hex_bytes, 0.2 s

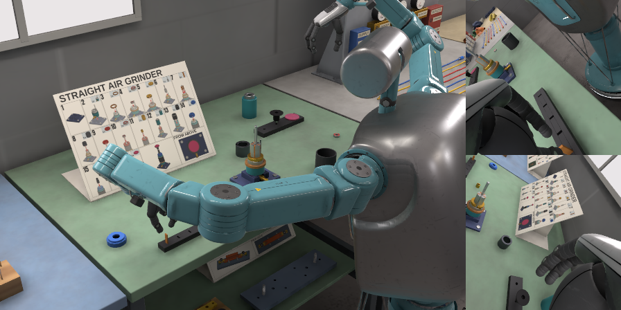R 273 569 1725, 0 100 0, -98 0 -19, 57, tips 15 11 124, 24 82 125, 6 83 125. L -166 795 1124, 0 100 0, -76 0 -65, 7, tips 15 -31 124, 15 -63 126, 7 -44 74. Base. Camera 861, -1 48 88, 100 1 0

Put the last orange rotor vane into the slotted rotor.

8008008008008008006718008008008008008008008008007F87FF8F1800800800EC1800800800800800800800800800800800800
